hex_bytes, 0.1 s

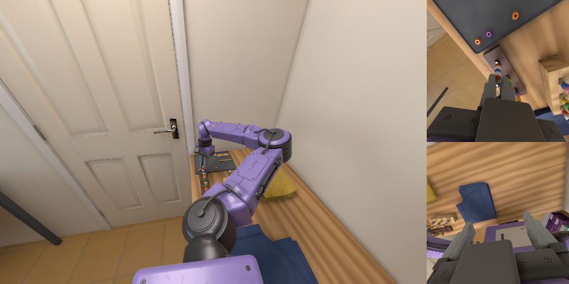R 299 139 -11, 0 100 0, 10 0 -99, 94. L -51 521 578, -7 99 -11, 85 0 -53, 12. Base. Head 84 33. Camera 636, 0 55 84, 100 0 0

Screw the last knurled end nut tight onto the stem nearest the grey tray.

80080080080080080000080480780580E7F58A0ED5800800800800800
